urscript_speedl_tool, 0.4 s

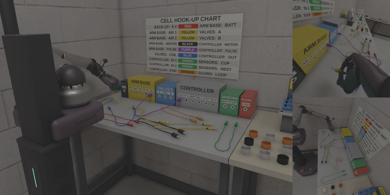R -205 406 1505, 25 90 37, 83 0 -56, 0, tips 17 35 106, 18 56 109, 7 45 63, -10 43 55, -22 42 50. Base. Camera 509, -1 29 96, 100 4 0

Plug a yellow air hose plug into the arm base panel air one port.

speedl(in_tool([-0.002, 0.000, -0.004, 0.00, 0.01, 0.00]), a=5)
rq_move(255)
set_thumb([0.000, 0.000, 0.000])
set_index([0.000, 0.000, 0.000])
set_middle([0.000, 0.000, 0.000])
set_ring([0.000, 0.000, 0.000])
set_little([0.000, 0.000, 0.000])
set_base([0.019, 0.001, 0.001])
